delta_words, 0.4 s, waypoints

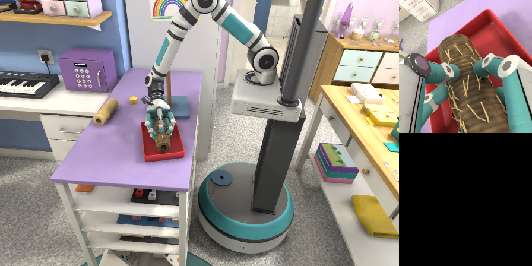R -131 652 884, 20 53 -83, -12 85 52, 59, tips 0 -25 144, 27 -9 147, 27 35 146, -27 35 146, -26 -8 147. Base. Camera 1505, 3 59 81, 100 -4 0

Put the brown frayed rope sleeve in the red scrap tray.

R left 1 down 1 away 1 tipaway 0 open 2t500499500i501500500m500501500r500501500l499500500 B500500500
